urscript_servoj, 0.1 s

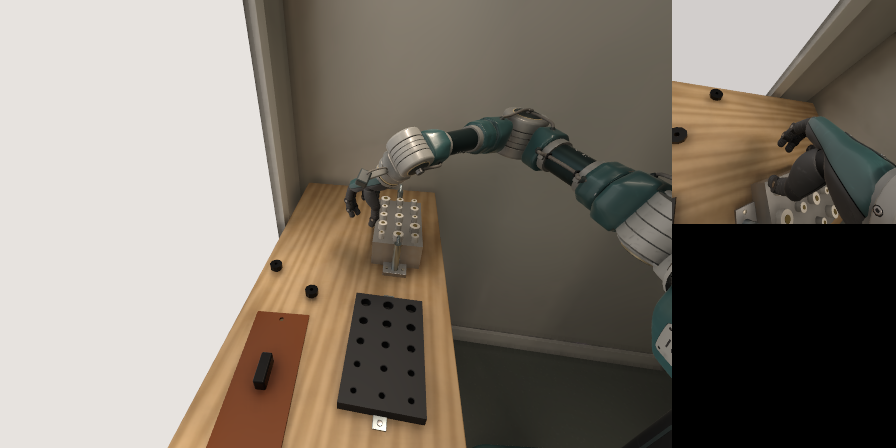R joints 110 73 -103 109 -120 89 -98, 526 -386 1002, -1 -1 -100, 68 -74 0, 44, tips 15 17 124, 24 76 125, 6 76 125, -10 41 66, -22 39 59. Torso joints 640. Base. Camera 545 249 1439, 6 -81 -59, -100 -6 -1
servoj([1.9216, 1.2709, -1.8061, 1.9038, -2.0863, 1.5574, -1.7110])
rq_move(139)
set_thumb([0.015, 0.017, 0.124])
set_index([0.024, 0.076, 0.125])
set_middle([0.006, 0.076, 0.125])
set_ring([-0.010, 0.041, 0.066])
set_little([-0.022, 0.039, 0.059])
set_torso([0.640])
set_base([0.000, 0.000, 0.0000])

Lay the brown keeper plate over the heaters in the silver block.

servoj([1.9239, 1.2495, -1.7966, 1.8978, -2.0733, 1.5522, -1.7310])
set_ring([-0.010, 0.040, 0.066])
set_little([-0.021, 0.039, 0.059])
